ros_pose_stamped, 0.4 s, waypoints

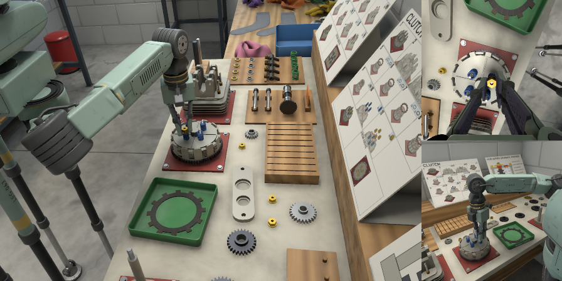R 577 77 113, 0 0 -100, -96 -27 0, 16. Base. Camera 831 -716 691, -18 77 -61, 98 16 -9
pose: {position: {x: 0.5768, y: 0.0767, z: 0.1131}, orientation: {x: 0.797, y: -0.603, z: 0.002, w: 0.001}}
gripper: {position: 0.0162}
base: {forward: 0.0000, left: 0.0000, turn_left: 0.000}

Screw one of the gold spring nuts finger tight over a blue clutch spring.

gripper: {position: 0.0312}
base: {forward: 0.0001, left: 0.0000, turn_left: 0.000}
